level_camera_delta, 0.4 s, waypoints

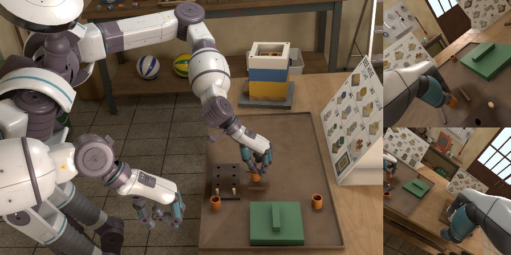R -148 773 732, -1 100 0, 100 1 -9, 21, tips 21 29 153, 23 86 155, 9 55 93. L 124 1002 1151, 9 99 -5, -95 10 29, 0, tips 21 -50 153, 25 -67 155, 9 -54 87. Base. Camera 1054, -6 57 82, 99 10 0

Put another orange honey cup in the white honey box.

R500500500500500500499t500500500i500500500m500500500 L509444545500497500500t501491497i501509497m500500494 B500500500
